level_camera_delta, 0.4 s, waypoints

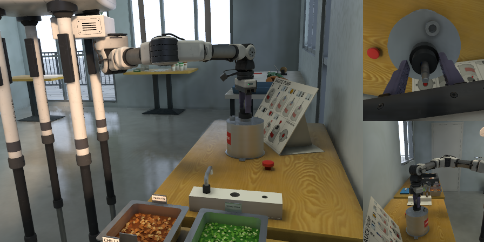R 245 276 1247, 1 100 0, -19 0 98, 52. Base. Camera 467, -1 25 97, 100 5 0

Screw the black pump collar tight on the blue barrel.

R500500500500481500483 B500500499
